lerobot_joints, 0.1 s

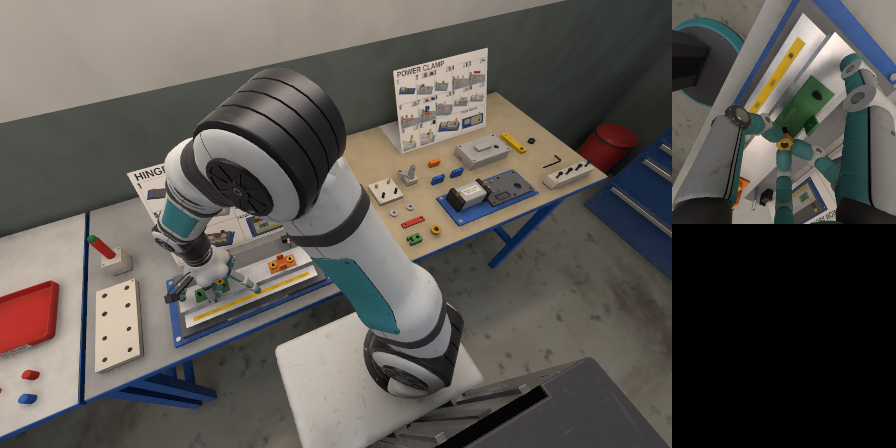R joints -41 27 117 0 37 59, 410 309 95, 0 -1 -100, 96 -29 0, 14, tips 0 -16 133, 94 -30 143, 9 12 132, -9 12 133, -93 -31 143. Torso joints 733. Base. Head -23 55. Camera 7 160 818, 52 -23 -82, -40 -92 0
{"j1.pos": -41.4, "j2.pos": 26.6, "j3.pos": 116.6, "j4.pos": -0.2, "j5.pos": 37.0, "j6.pos": 58.6, "grip.pos": 9, "thumb_x.pos": 0.0, "thumb_y.pos": -15.7, "thumb_z.pos": 132.6, "index_x.pos": 93.9, "index_y.pos": -30.2, "index_z.pos": 142.8, "middle_x.pos": 9.1, "middle_y.pos": 12.4, "middle_z.pos": 132.4, "ring_x.pos": -8.6, "ring_y.pos": 11.8, "ring_z.pos": 132.5, "little_x.pos": -93.2, "little_y.pos": -30.7, "little_z.pos": 143.0, "t1.pos": 733.1, "forward.pos": 0.0, "left.pos": 0.0, "turn_left.pos": 0.0, "pan.pos": -23.4, "tilt.pos": 55.4}

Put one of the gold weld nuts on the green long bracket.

{"j1.pos": -41.4, "j2.pos": 27.8, "j3.pos": 116.9, "j4.pos": 0.2, "j5.pos": 35.1, "j6.pos": 58.3, "grip.pos": 0, "thumb_x.pos": 0.0, "thumb_y.pos": -12.6, "thumb_z.pos": 130.6, "index_x.pos": 93.5, "index_y.pos": -30.1, "index_z.pos": 143.0, "middle_x.pos": 7.7, "middle_y.pos": 10.3, "middle_z.pos": 131.1, "ring_x.pos": -6.7, "ring_y.pos": 9.2, "ring_z.pos": 130.6, "little_x.pos": -94.0, "little_y.pos": -30.5, "little_z.pos": 142.6, "t1.pos": 733.2, "forward.pos": 0.1, "left.pos": 0.1, "turn_left.pos": 0.0, "pan.pos": -23.4, "tilt.pos": 55.4}
